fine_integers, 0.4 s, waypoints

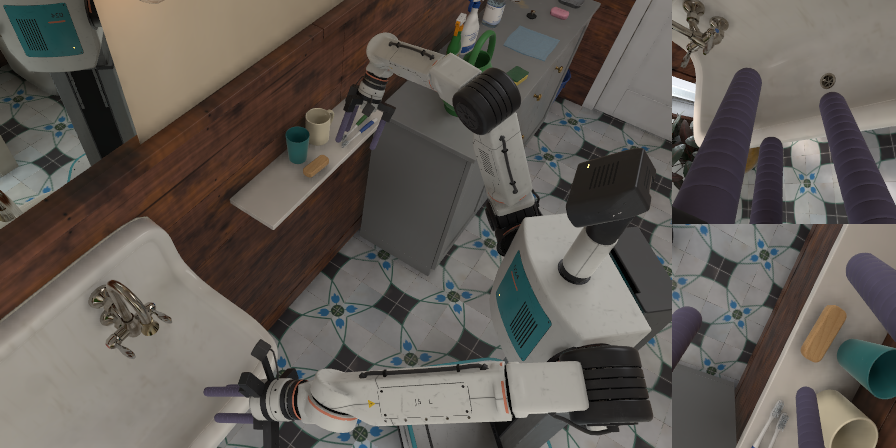R 424 -561 1198, 34 28 -90, 78 46 43, 104. L 804 160 1270, 79 -31 -53, -57 -70 -44, 46. Camera 699 531 2243, -13 -60 -79, -99 16 5
42423,-56122,119831,14283,25422,6304,10400,80378,15965,127041,-24054,11805,-14804,4573

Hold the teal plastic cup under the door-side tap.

43634,-58678,118813,18558,21088,8174,10400,80765,16211,126955,-23880,11616,-14673,4573
